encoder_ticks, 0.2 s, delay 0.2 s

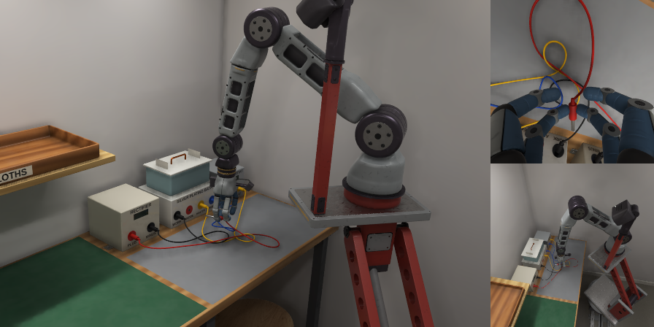R joints -54 50 120 0 10 -98, 428 371 92, 0 0 -100, -88 47 0, 30, tips 18 -23 131, 18 23 131, -18 13 146, -18 -12 145. Torso joints 581. Base. Camera -1076 689 861, 91 -23 -35, -23 -97 5
1429,2613,3415,2046,2162,938,30,18,-23,131,18,23,131,-18,13,146,-18,-12,145,581,0,0,2048

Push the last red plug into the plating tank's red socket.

1475,2684,3302,2004,2177,1179,29,18,-23,131,18,22,130,-18,-4,139,-18,5,138,581,0,0,2048
